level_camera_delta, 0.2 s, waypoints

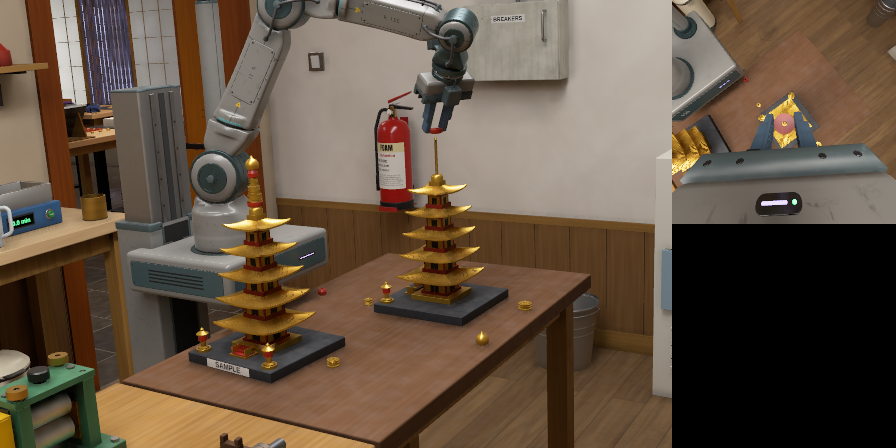R 193 235 1910, -19 87 46, 92 0 38, 28. Base. Camera 631, -1 22 98, 100 6 0

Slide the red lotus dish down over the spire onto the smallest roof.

R500510500500500500472 B500500500
